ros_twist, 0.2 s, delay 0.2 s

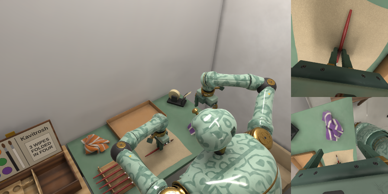R 438 -277 200, 0 1 -100, -100 0 0, 110. L 504 -17 13, 0 -1 -100, 100 0 0, 15. Base. Camera -163 510 1087, 64 -43 -64, -58 -81 -4

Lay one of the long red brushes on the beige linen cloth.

right_twist: {linear: {x: 0.000, y: 0.000, z: 0.000}, angular: {x: 0.00, y: 0.00, z: 0.00}}
right_gripper: {position: 0.110}
left_twist: {linear: {x: -0.004, y: 0.001, z: 0.098}, angular: {x: 0.00, y: 0.00, z: 0.00}}
left_gripper: {position: 0.024}
cmd_vel: {linear: {x: 0.000, y: 0.000}, angular: {z: 0.00}}
